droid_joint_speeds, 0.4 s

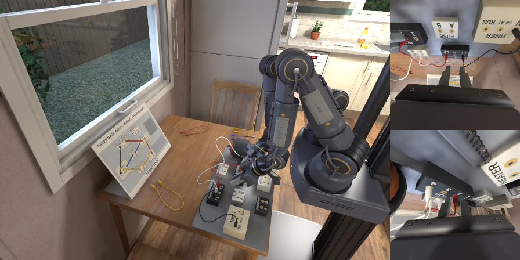R joints -28 71 -4 125 -3 -45 -22, 379 58 62, 45 48 -75, -74 68 -1, 22. L joints -21 44 -39 144 -19 -43 8, 391 226 143, 60 -5 -80, 7 100 0, 22. Torso joints 574. Base. Camera 321 904 837, 29 -78 -56, -93 -36 2

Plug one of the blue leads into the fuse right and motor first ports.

[0.00, -0.08, 0.00, 0.10, -0.01, -0.02, 0.00, 0.80, 0.00, 0.00, 0.00, 0.00, 0.00, 0.00, 0.00, 0.80, 0.000, 0.000, 0.000, 0.000]
